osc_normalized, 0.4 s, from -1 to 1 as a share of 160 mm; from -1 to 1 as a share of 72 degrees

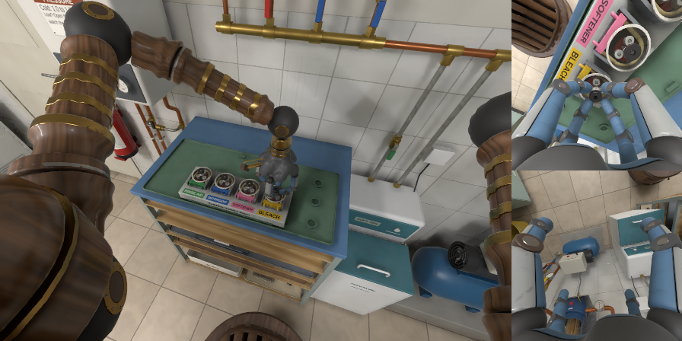R 516 -706 259, 0 0 -100, 84 54 0, 195, tips 0 -110 179, 109 0 179, 0 109 179, -109 0 179. L 568 103 97, 0 0 -100, 16 99 0, 31, tips 0 25 179, 25 -1 179, 0 -25 179, -26 0 179. Base. Camera 112 23 710, 63 21 -75, 32 -95 0

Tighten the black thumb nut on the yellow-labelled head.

[0.000, 0.000, 0.000, 0.000, 0.000, 0.000, -1.00, 0.000, 0.000, 0.000, 0.000, 0.000, 0.000, 0.000, 0.000, 0.000, 0.000, 0.000, 0.000, -0.001, -0.002, -0.002, 0.002, 0.002, -0.362, 0.81, 0.000, -0.041, 0.001, -0.040, 0.004, 0.001, 0.000, 0.045, 0.002, 0.046, -0.003, 0.004, 0.000, 0.000, 0.000]
